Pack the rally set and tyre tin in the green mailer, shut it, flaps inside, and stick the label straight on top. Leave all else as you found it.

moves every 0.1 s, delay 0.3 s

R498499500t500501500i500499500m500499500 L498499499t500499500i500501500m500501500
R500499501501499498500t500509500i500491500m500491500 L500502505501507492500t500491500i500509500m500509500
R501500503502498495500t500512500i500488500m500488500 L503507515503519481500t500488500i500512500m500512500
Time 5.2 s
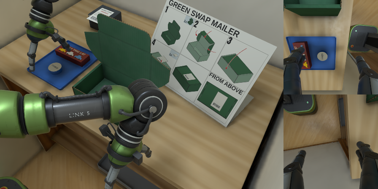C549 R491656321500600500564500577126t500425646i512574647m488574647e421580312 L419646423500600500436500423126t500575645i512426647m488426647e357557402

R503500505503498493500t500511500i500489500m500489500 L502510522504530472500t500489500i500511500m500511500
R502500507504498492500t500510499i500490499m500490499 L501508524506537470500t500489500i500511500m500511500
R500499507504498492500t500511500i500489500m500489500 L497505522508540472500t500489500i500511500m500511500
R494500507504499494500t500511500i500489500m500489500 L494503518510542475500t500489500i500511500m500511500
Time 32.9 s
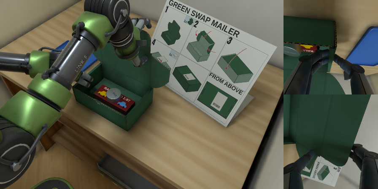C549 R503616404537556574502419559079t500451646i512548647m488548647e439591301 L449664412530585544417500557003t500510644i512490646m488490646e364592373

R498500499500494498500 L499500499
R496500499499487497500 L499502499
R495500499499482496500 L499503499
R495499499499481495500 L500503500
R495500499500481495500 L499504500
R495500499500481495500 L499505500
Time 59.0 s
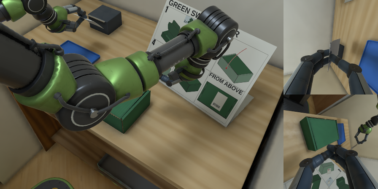C549 R511629385429560537455421543000t500498641i512499644m488499644e473578321 L446631455552541575476591467000t500504643i512493646m488493646e351591367

L528501437
Rt500495501i500503501m500503501 L528502438m500525485
L528502438
L527502438
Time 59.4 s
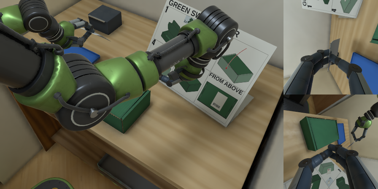C549 R511629385429560537455421543000t500495642i512502645m488501646e473578321 L454631436552541575476591466000t500504643i512493646m488493646e349591369

Rt500511495i500491496m500491496 L527502437
Rt500523487i500482489m500482489 L528503437499501500500
Rt500527483i500477486m500478486 L526506441
Rt500518488i500484490m500484490 L519514457
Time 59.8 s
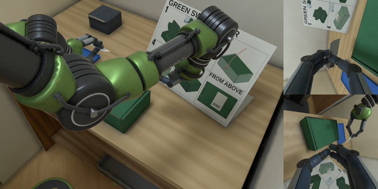C549 R511629385429560537455421543000t500491643i512504646m488504646e473578321 L464632415552541575476591466000t500504643i512493646m488493646e353592372

Rt500509495i500490495m500490495 L510521475
Rt500503498i500496498m500495498 L503518490t500476485i500527483
Rt500497502i500500501m500500501 L500509497499500500500
Rt500492504i500505503m500505503
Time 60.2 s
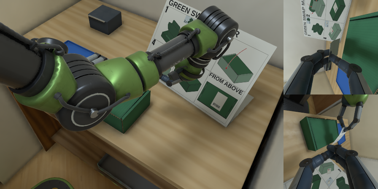C549 R511629385429560537455421543000t500500639i512499643m488499643e473578321 L474634394552541575476591466000t500504643i512493646m488493646e363592372

R498499500t500492503i500505502m500505502
hold
R497501500499501500500 L498501499
R488510505497505501500t500503499i500497499m500497499 L497506497500501500500
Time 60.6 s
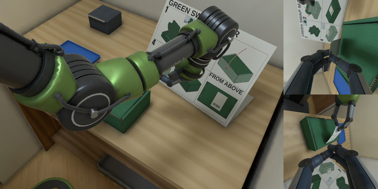C549 R511629385429560537455421543000t500497640i512501645m488501645e473578321 L475639392552542574476591466000t500504643i512493646m488493646e365592371

R478520511494510503500t500517492i500486493m500486493 L495511494
R469528516492513504500t500527483i500478486m500477486 L494515492
R467529518492514504500t500522486i500481488m500481488 L493516492499501501500
R466530519492513504500t500513492i500488493m500488493 L493516491498501501500
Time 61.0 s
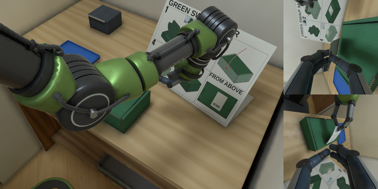C549 R510630386430560537456422545000t500491642i512504646m488504646e472579321 L475640392552542574476591465000t500504643i512493646m488493646e365592371

R467529518493512504500t500506497i500493497m500493497 L493516491497501502500
R468527518495509503500t500501500i500498499m500498499 L493516491496500502500
R469524518497506501500t500495503i500503502m500503502 L494516492495500503500
R470522518t500492504i500505503m500505503 L495516493493500505500t500477486i500528483m500526484
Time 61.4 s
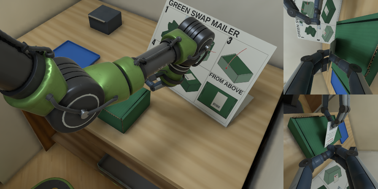C549 R499640392433561542468425558000t500499639i512499643m488499643e467581321 L473645389553543573474590465000t500504643i512493646m488493646e364592371

R472521517t500492503 L496516495493500505500
R480520511500500500500m500504501 L497511497494500504500
R489519505m500502500
R496519500t500511495i500491495m500491495 L498501499
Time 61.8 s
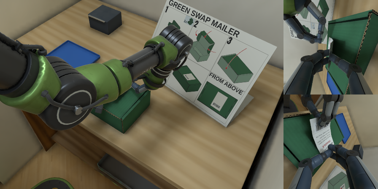C549 R489650398435561545476427564000t500497641i512502645m488502646e463581323 L471651386551549571471587460000t500504643i512493646m488493646e365592371

R498518498t500523487i500482489m500481489
R498514498t500525484i500478486m500477486
R496510499t500515490i500484490m500483490
R496500500t500509495i500488494m500484492
